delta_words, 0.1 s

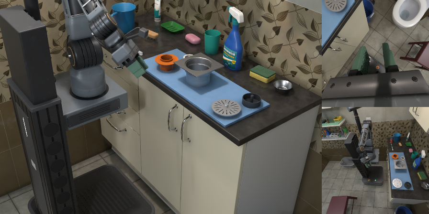R -68 711 1258, 63 75 -21, -17 -14 -98, 30. Base. Camera 965, 0 56 83, 100 0 0

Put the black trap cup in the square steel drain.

R right 52 down 15 away 18 tipaway 1 ccw 3 tipleft 3 B500500500
